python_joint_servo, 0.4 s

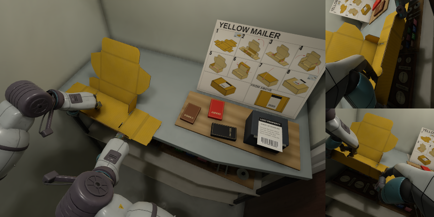R joints 29 26 -55 125 -7 -90 80, 514 23 892, 15 23 -96, 96 -28 9, 0, tips 45 96 117, 40 136 149, 8 50 81. L joints 30 27 -22 104 28 -71 -36, 701 206 887, 31 33 -89, -60 80 9, 41, tips 22 -15 153, 22 -98 155, 8 -54 93. Torso joints 555. Base. Camera 337 -177 1463, 58 9 -81, 14 -99 -1
right.servo_j([0.507, 0.451, -0.960, 2.183, -0.115, -1.565, 1.390])
right.gripper.move(0.000)
right.move_thumb(0.045, 0.096, 0.117)
right.move_index(0.040, 0.136, 0.149)
right.move_middle(0.008, 0.050, 0.081)
left.servo_j([0.525, 0.465, -0.383, 1.815, 0.491, -1.247, -0.622])
left.gripper.move(0.041)
left.move_thumb(0.022, -0.015, 0.153)
left.move_index(0.022, -0.098, 0.155)
left.move_middle(0.008, -0.054, 0.093)
torso.move(0.555)
base.move(0.000, 0.000, 0.000)

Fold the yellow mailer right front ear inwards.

right.servo_j([0.508, 0.448, -0.960, 2.181, -0.116, -1.565, 1.390])
right.move_index(0.040, 0.137, 0.149)
left.servo_j([0.534, 0.465, -0.393, 1.799, 0.483, -1.266, -0.624])
left.gripper.move(0.039)
left.move_index(0.025, -0.096, 0.155)
